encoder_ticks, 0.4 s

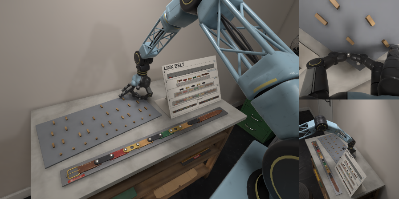R joints 28 62 13 79 -14 39 -46, 814 -257 13, 4 3 -100, 82 57 5, 7, tips 0 -17 158, 30 120 161, 0 13 160, -30 123 158. Torso joints 551. Camera 161 298 633, 57 -57 -59, -67 -74 6
2364,2753,2197,2944,1885,2492,1529,7,0,-17,158,30,120,161,0,13,160,-30,123,158,551

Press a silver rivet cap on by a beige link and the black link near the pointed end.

2365,2733,2201,2952,1888,2505,1528,0,0,-14,156,30,113,166,0,7,157,-30,111,168,551
